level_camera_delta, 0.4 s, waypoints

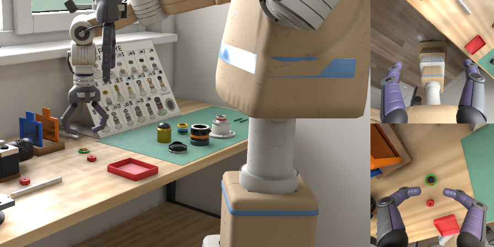R -278 491 1642, 0 100 0, 91 0 41, 42, tips 0 -30 130, 0 29 131. L -150 212 1186, 0 100 0, -5 0 100, 126, tips 0 75 146, 0 -74 147. Base. Camera 546, 1 26 96, 100 -3 0

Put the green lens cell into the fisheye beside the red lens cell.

R498530500500504500501t500499499i500501500 L500499500500500500500 B501500500
